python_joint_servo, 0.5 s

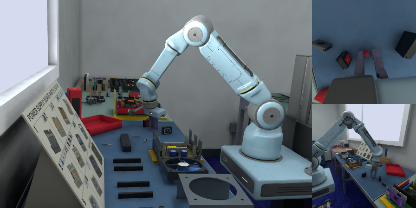R joints 9 40 -27 108 -2 49 97, 456 -257 21, -17 -10 -98, -50 87 0, 18. Torso joints 458. Base. Camera 693 1067 411, -18 -96 -21, -98 17 6
arm.servo_j([0.165, 0.692, -0.476, 1.887, -0.041, 0.847, 1.699])
arm.gripper.move(0.018)
torso.move(0.458)
base.move(0.000, 0.000, 0.000)

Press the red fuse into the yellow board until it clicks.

arm.gripper.move(0.000)
